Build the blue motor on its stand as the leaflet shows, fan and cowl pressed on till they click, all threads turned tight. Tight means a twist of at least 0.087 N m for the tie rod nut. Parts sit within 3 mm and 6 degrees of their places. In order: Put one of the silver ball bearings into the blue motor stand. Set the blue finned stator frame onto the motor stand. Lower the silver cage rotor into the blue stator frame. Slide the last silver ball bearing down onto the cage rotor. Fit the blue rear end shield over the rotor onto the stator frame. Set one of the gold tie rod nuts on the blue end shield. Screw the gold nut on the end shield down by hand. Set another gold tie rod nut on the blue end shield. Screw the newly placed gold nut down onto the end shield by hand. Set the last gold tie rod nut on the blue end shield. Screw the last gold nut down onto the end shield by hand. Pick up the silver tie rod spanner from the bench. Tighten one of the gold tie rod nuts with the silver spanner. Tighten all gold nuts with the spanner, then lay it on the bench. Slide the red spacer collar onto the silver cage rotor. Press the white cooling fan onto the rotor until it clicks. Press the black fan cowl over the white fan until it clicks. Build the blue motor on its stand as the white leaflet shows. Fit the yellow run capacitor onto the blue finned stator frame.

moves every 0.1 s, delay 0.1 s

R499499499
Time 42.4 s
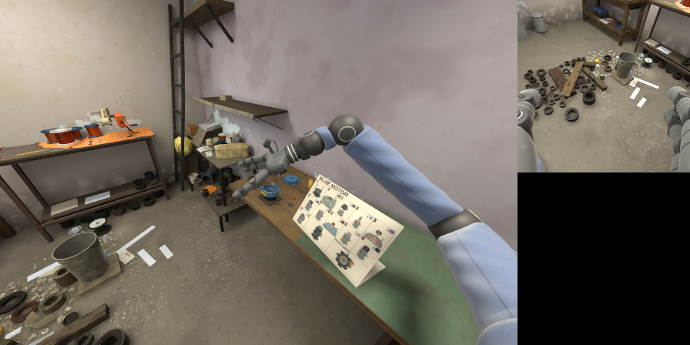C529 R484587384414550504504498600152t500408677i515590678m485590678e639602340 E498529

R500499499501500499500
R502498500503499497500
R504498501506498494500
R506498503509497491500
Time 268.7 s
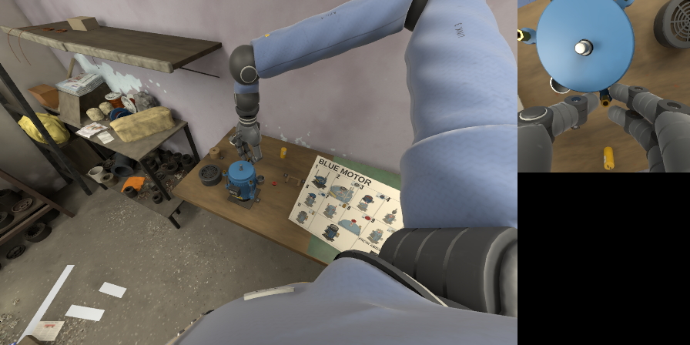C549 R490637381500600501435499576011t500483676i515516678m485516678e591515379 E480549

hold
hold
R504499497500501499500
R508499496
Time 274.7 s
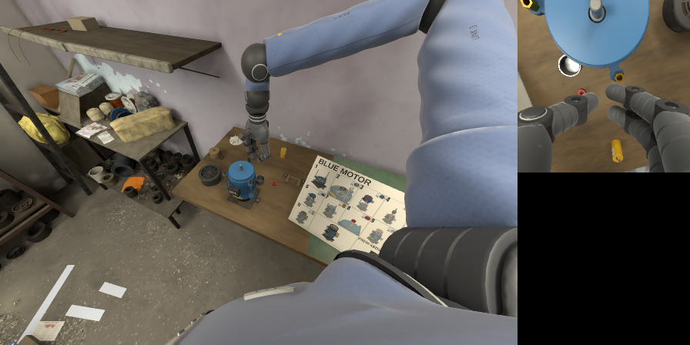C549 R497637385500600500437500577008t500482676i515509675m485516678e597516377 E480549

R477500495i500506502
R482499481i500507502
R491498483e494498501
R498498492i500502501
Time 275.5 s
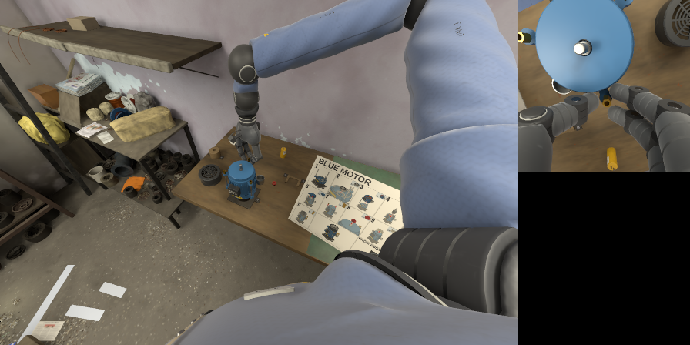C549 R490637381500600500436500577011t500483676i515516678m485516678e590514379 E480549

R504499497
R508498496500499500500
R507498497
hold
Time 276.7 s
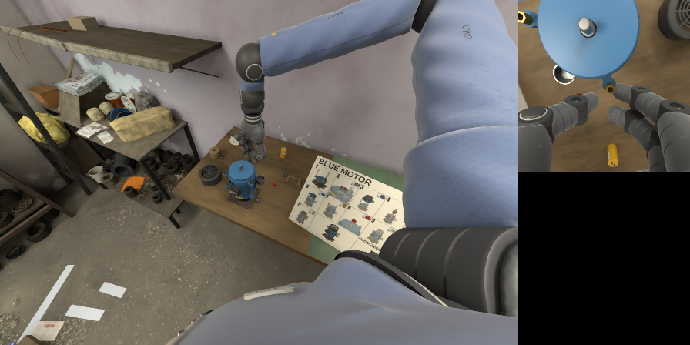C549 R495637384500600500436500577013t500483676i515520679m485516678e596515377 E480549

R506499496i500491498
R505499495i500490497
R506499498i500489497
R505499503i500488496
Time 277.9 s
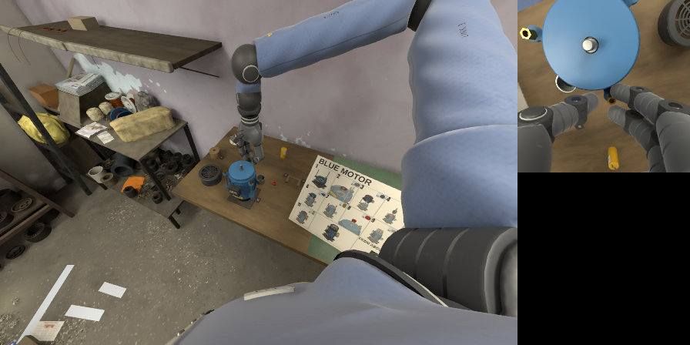C549 R492637381500600500436500577013t500483676i515520679m485516678e593515378 E480549

R500499502i500496499
R500499504i500495499
R502499505i500495499
R504499504i500495499
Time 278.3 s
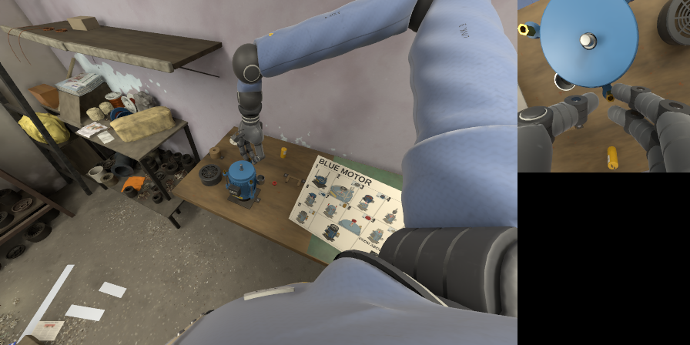C549 R492637382500600500436500577012t500483676i515519679m485516678e594515378 E480549

R505499503
R506499502i500493498
R506499500
R506499498i500492497
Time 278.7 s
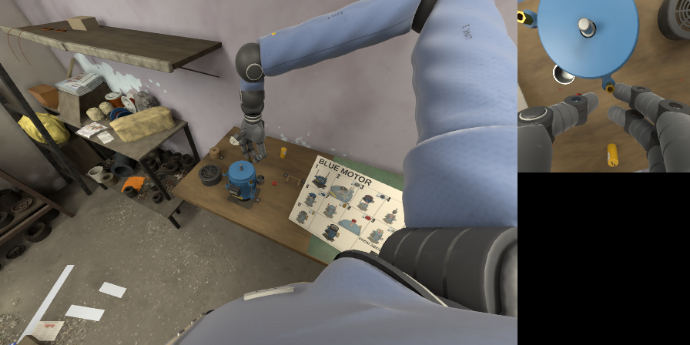C549 R495637384500600500436500577013t500483676i515520679m485516678e596516377 E480549

R506499496i500491497
R505498495i500490497
R506498498i500489496
R505499502i500488496e506500498
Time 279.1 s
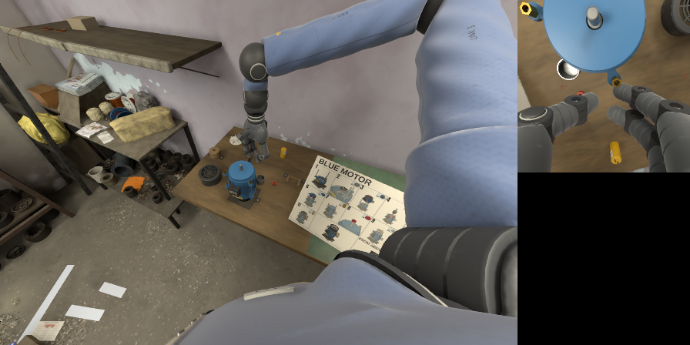C549 R497637383500600500436500577012t500483676i515517679m485516678e599516376 E480549

R493499508e494499502
R480498509i500501500e482500507
R478499495i500505502e481501507
R483499480i500506502e487499504
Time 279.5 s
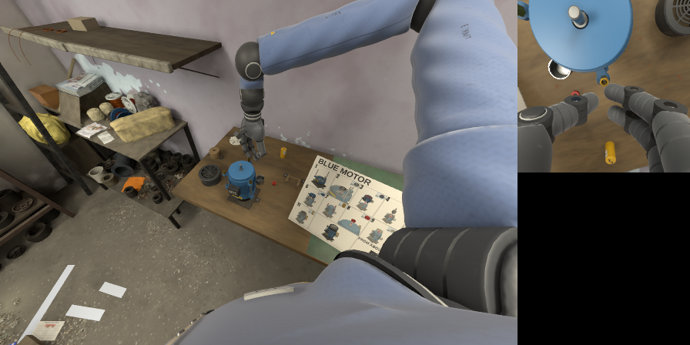C549 R492637385500600500436501577009t500483676i515512677m485516678e593515378 E480549

R496499481
R507498490
hold
R502499499
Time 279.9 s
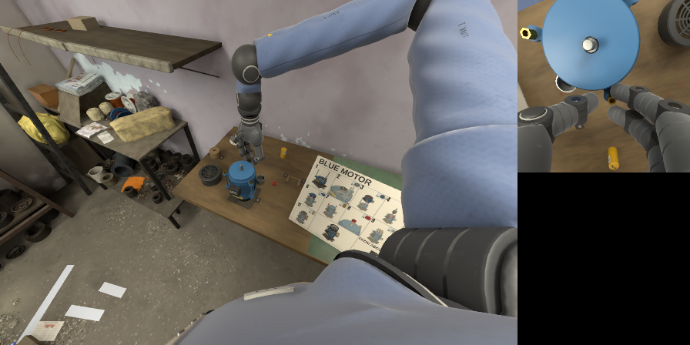C549 R492637380500600500436500577013t500483676i515519679m485516678e593515378 E480549

R500499502
R501499505i500496499
R503499505i500496499
R504499504i500495498
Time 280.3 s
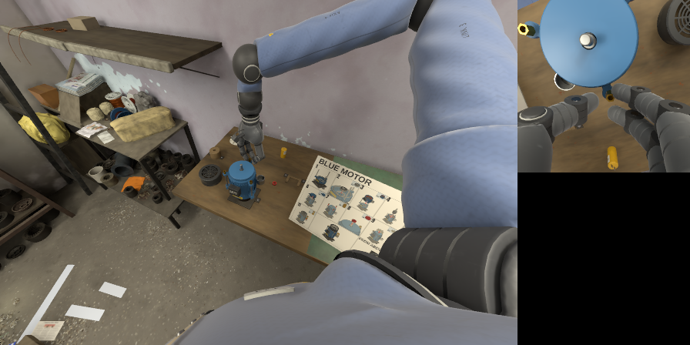C549 R493637382500600500436500577013t500483676i515519679m485516678e594515378 E480549

R505499503
R506499502i500493498
R506498500
R506498498i500492497
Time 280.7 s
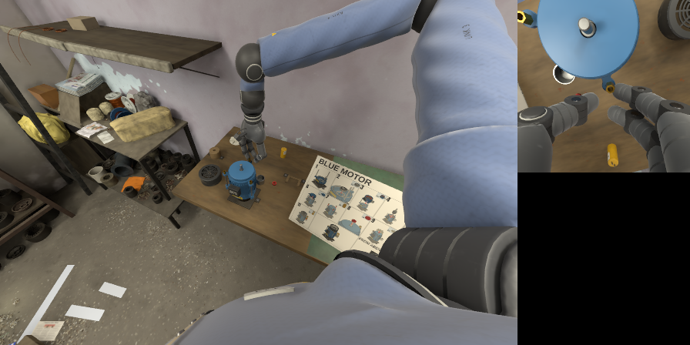C549 R495637384500600500436500577013t500483676i515520679m485516678e596515377 E480549

R506499496i500491497
R505499495i500490497
R506499498i500489496
R505499503i500488496
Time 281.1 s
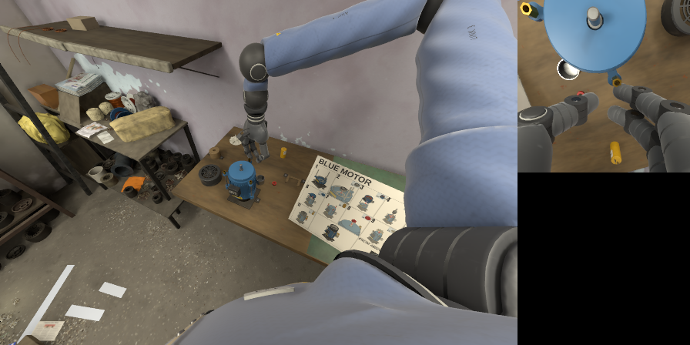C549 R497637383500600500436500577012t500483676i515517678m485516678e599516376 E480549

R493498508i500490497
R480498508i500501501e482498506
R477499495i500506502e480497506
R482499481i500507502e486500505
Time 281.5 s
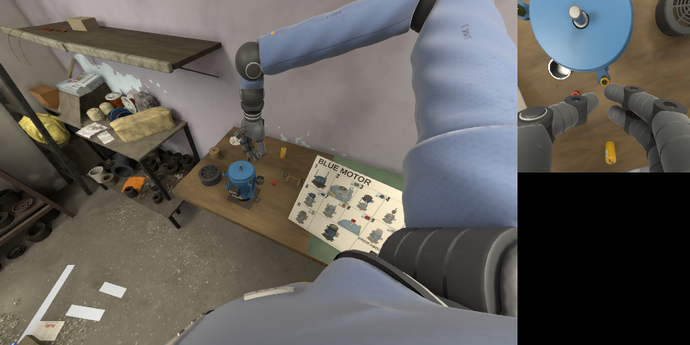C549 R492637385500600500436500577009t500483676i515512677m485516678e592515378 E480549

R491499483e495500502
R498498492e501501500
hold
hold
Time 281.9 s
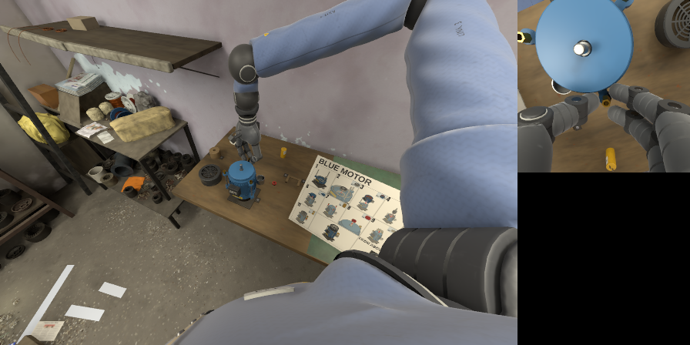C549 R490637381500600500436500577010t500483676i515516678m485516678e591514379 E480549

hold
R499499499
R499499499
R499500499
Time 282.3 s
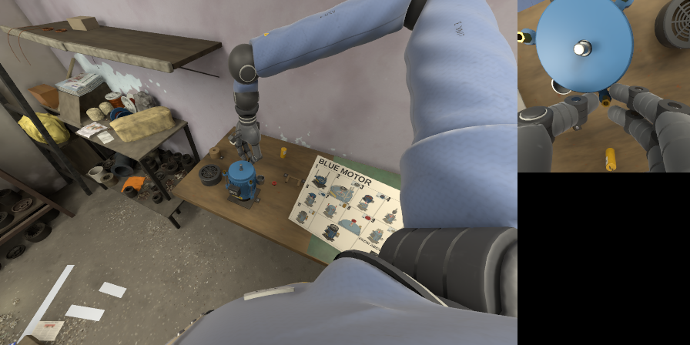C549 R490637381500600500436500577011t500483676i515516678m485516678e591514379 E480549

Rt500499500
Rt500499501
hold
hold
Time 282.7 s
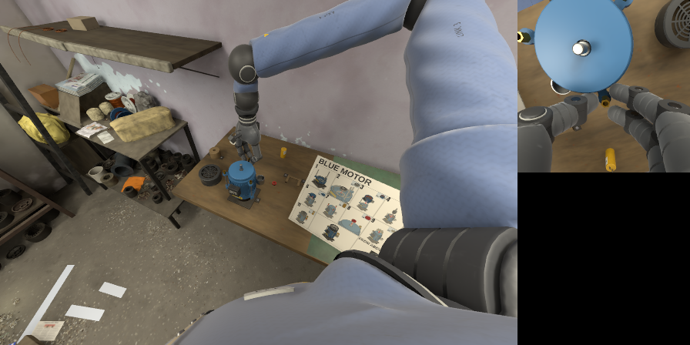C549 R489637381500600500436500577012t500482677i515516678m485516678e590514379 E480549

R505498496
R509498495
R507498496
R502498499t500500499
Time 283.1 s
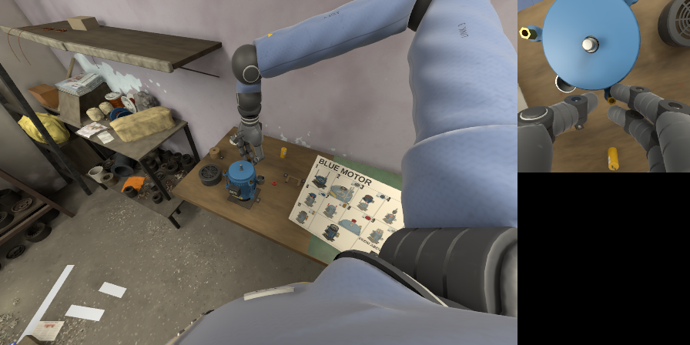C549 R492637380500600500436500577013t500482677i515519679m485516678e593515378 E480549

R501499502i500496499
R501499504i500495499
R502499505i500495499
R504499504i500494499
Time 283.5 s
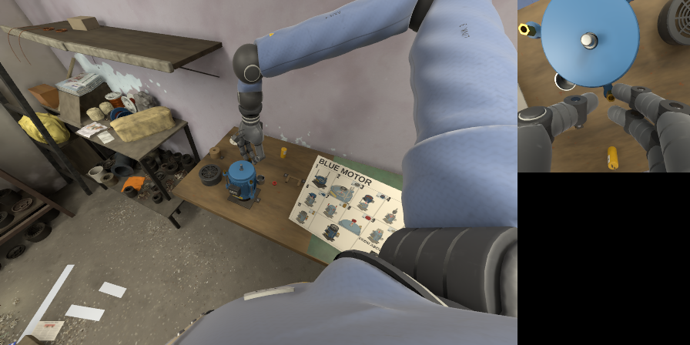C549 R493637382500600500436500577013t500482676i515519679m485516678e594515378 E480549

R505499503
R506499501i500493498
R506498499i500491497
R506498498
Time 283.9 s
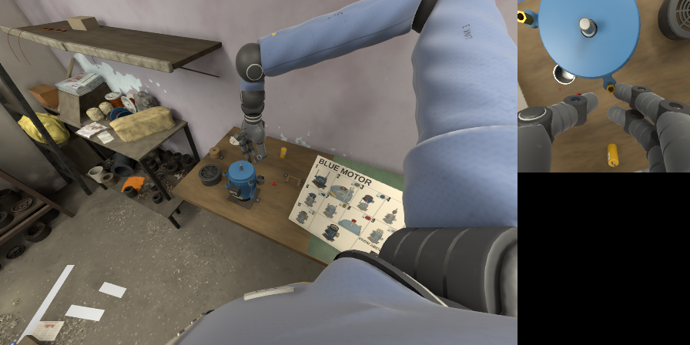C549 R495637383500600500436500577014t500482676i515521680m485516678e596515377 E480549

R505499496i500489496
R505499495500500500500
R506499498i500488495
R506499502i500486495
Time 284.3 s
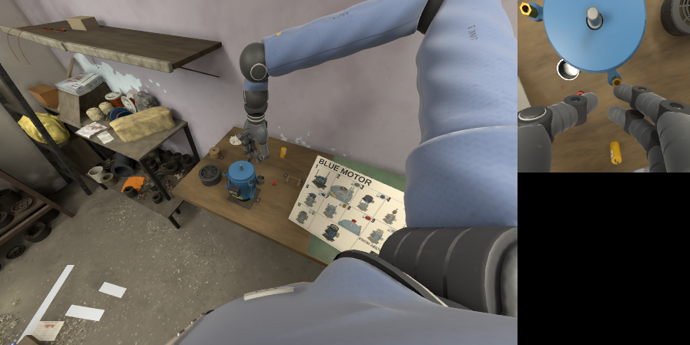C549 R497637383500600500436500577012t500482676i515517678m485516678e599516376 E480549

R493498507e493499502
R480498509i500501501
R477499495i500507502
R483500480i500508503
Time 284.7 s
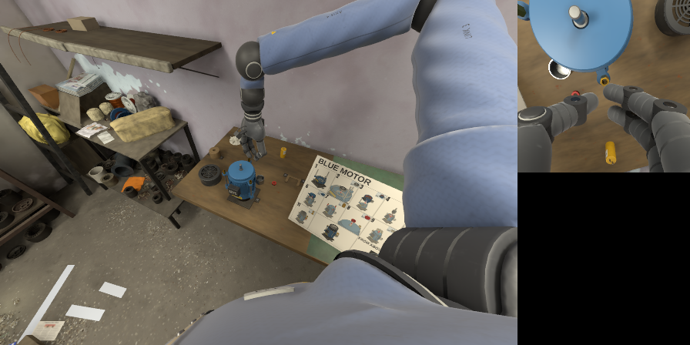C549 R492637385500600500436500577009t500482676i515511676m485516678e593515378 E480549

R496499481i500506502
R507498490i500503501
Ri500501500
R503499499
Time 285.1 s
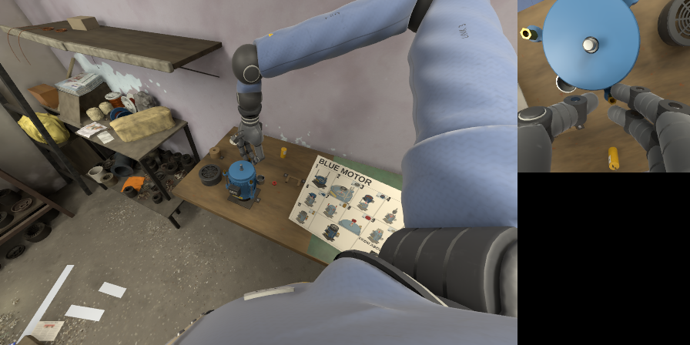C549 R492637380500600500436500577013t500482676i515520679m485516678e594515378 E480549

R501500503i500496499
R501499505i500495499
R502499505
R504499504i500494498
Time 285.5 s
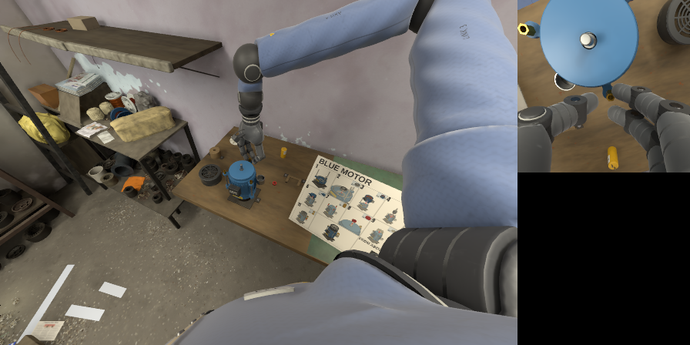C549 R493637382500600500436500577013t500482676i515519679m485516678e595516378 E480549

R505499502e504498498
R506499501i500493498e505499498
R506498499i500492497
R507499498i500491497
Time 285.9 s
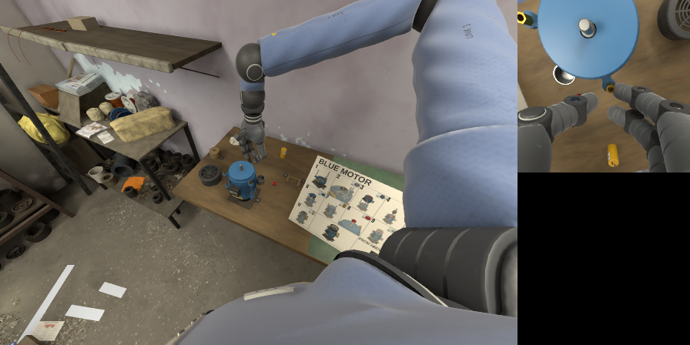C549 R495637383500600500436500577014t500482676i515521679m485516678e596515377 E480549

R506499496i500489497
R506499495i500488496
R506498498i500487496
R505499503i500486495
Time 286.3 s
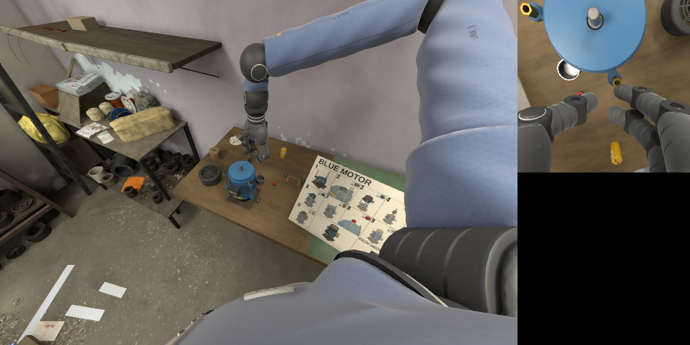C549 R497637383500600500436500577012t500482676i515517678m485516678e599516376 E480549

R493499508i500490496
R481499508i500501500
R478499495i500507502
R483499481i500508503e485498504
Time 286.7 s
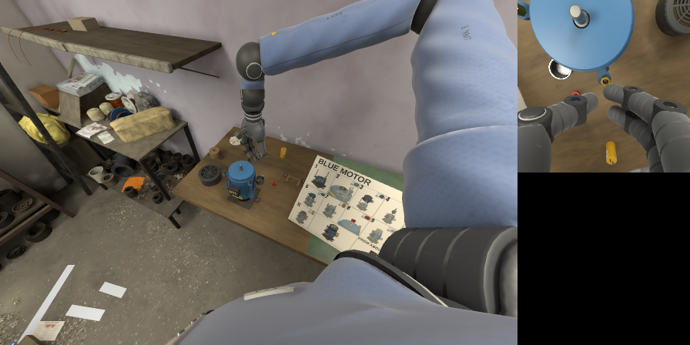C549 R492637385500600500436500577009t500482676i515512676m485516678e593516378 E480549

R495499481i500506502
R506498489
R508498496i500501500
R503499500i500498500
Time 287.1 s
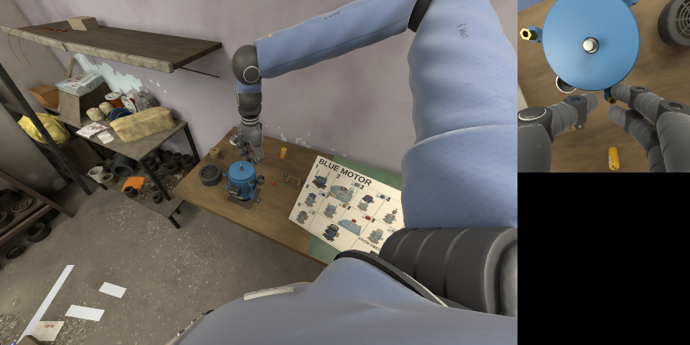C549 R492637380500600500436500577014t500482676i515520679m485516678e594515378 E480549

R500499503i500495499
R501499505i500494499
R503499505
R504499504i500494498
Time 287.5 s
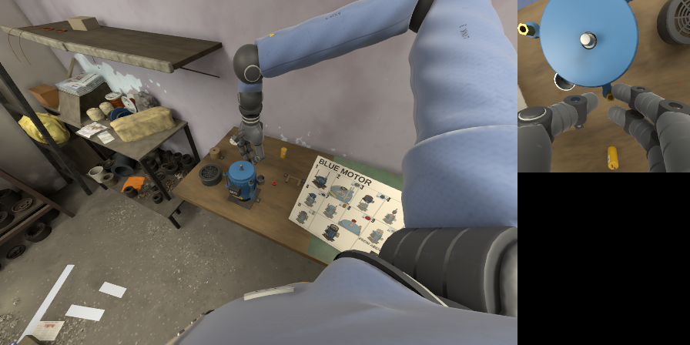C549 R493637382500600500436500577013t500482676i515519679m485516678e595515378 E480549

R505499502
R506499501i500493498
R506498499i500492497
R506498498i500491497
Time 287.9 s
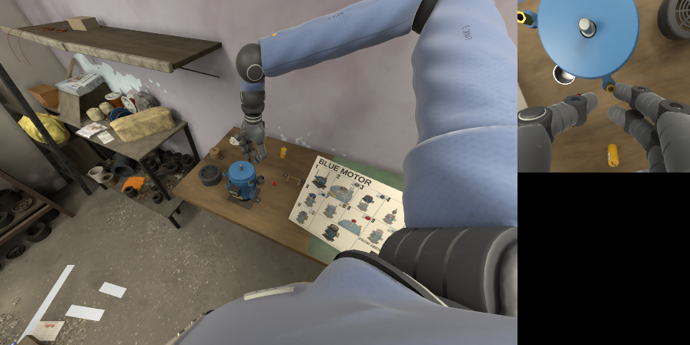C549 R495637383500600500436500577014t500482676i515521679m485516678e597516377 E480549

R506499496i500489496
R506499495
R506499498i500488496
R505499503i500487496
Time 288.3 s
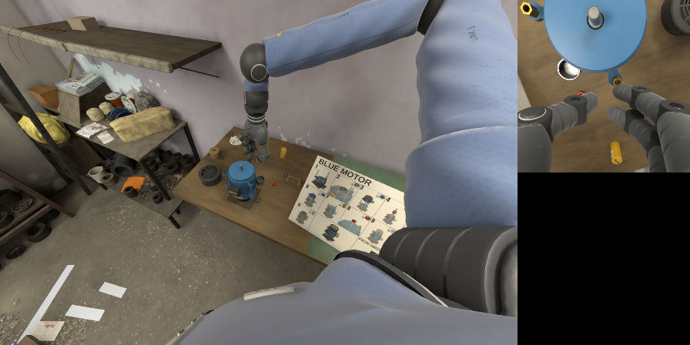C549 R498637383500600500436500577011t500482676i515515678m485516678e599516376 E480549

R493498508e493499502
R480498508i500503501
R477499495i500507502
R482500481i500508502
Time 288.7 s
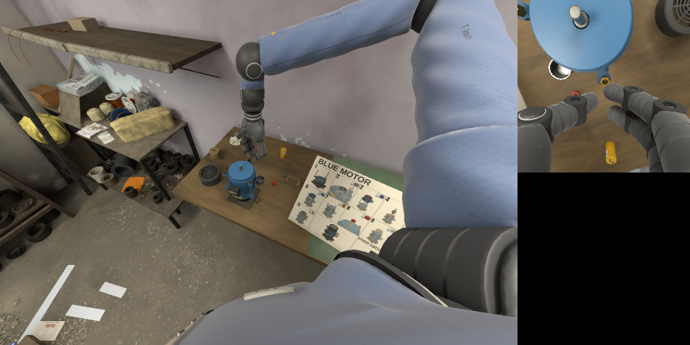C549 R492637385500600500436500577010t500482676i515512677m485516678e593515378 E480549

R491499483
R498498492i500502501
hold
hold
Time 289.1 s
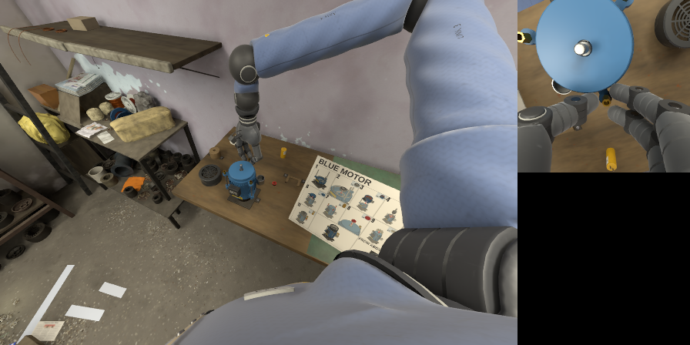C549 R490637381500600500436500577012t500482676i515517678m485516678e591515379 E480549

Rt500500501
hold
hold
hold
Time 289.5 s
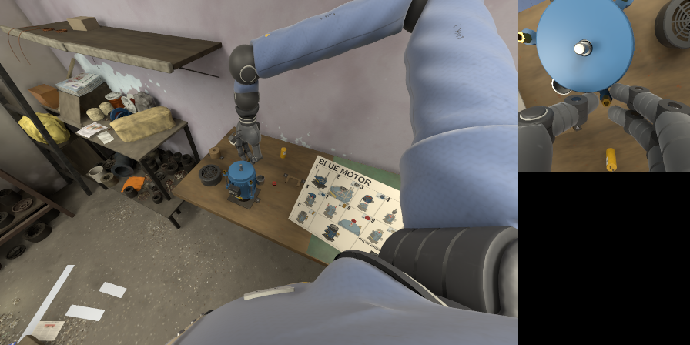C549 R490637381500600500436500577011t500483677i515517678m485516678e591515379 E480549

hold
hold
R500499498
R504499498
R508499497t500499500
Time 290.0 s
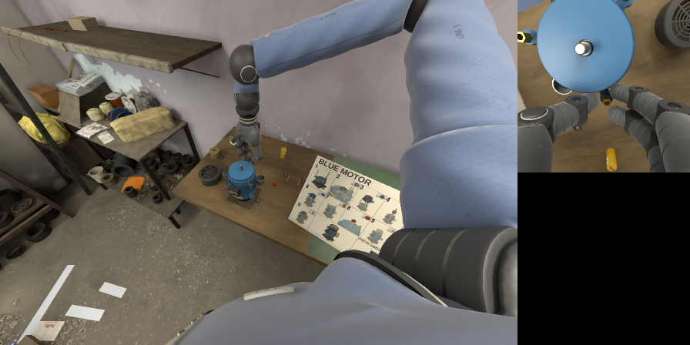C549 R491637381500600500436500577011t500483677i515517678m485516678e592516379 E480549

hold
R502499499
R501499502i500496499
R501499504t500501500i500495499
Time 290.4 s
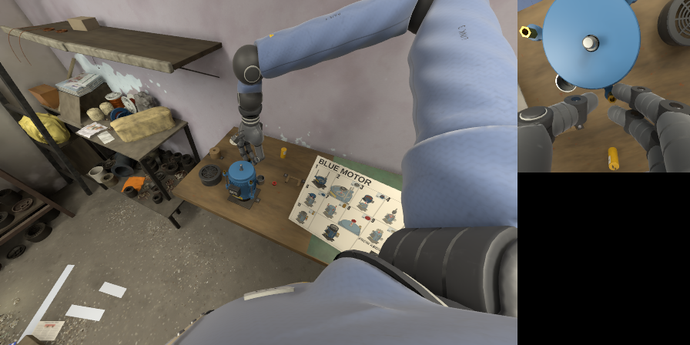C549 R492637381500600500436500577014t500482677i515519679m485516678e594516378 E480549

R502499504i500495498
R503499503i500494498e503500499
R505499502e504499498
R505498501i500493498
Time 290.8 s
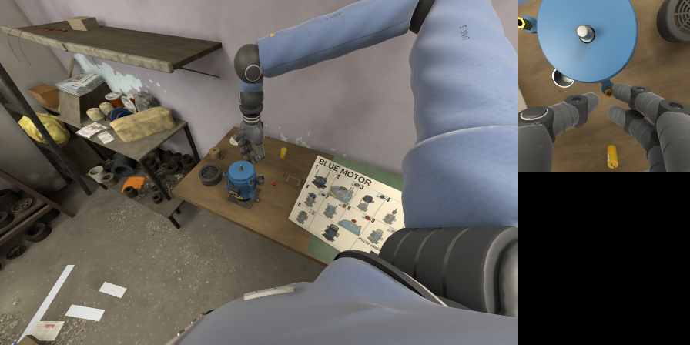C549 R493637383500600500436500577013t500483677i515519679m485516678e595515378 E480549

R506498500
R506499498i500492497
R506499496i500491497
R506498495i500490497
